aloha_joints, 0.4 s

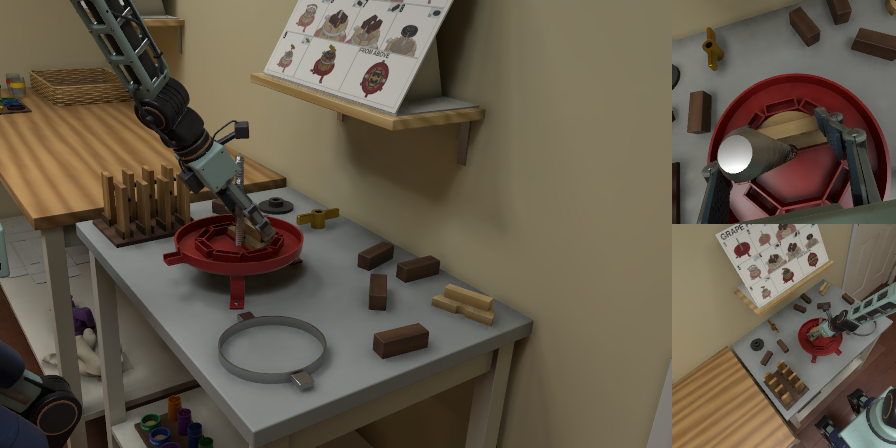R joints 59 28 46 135 34 -10 -61, 507 -95 102, 57 3 -82, 6 -100 1, 83. Torso joints 294. Base. Camera 19 -1106 550, 51 77 -37, 84 -54 5
[1.035, 0.482, 0.806, 2.361, 0.594, -0.171, -1.065, 0.60, 0.294, 0.000, 0.000, 0.000]

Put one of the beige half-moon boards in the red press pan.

[1.049, 0.493, 0.816, 2.362, 0.585, -0.173, -1.063, 0.70, 0.294, 0.000, 0.000, 0.000]
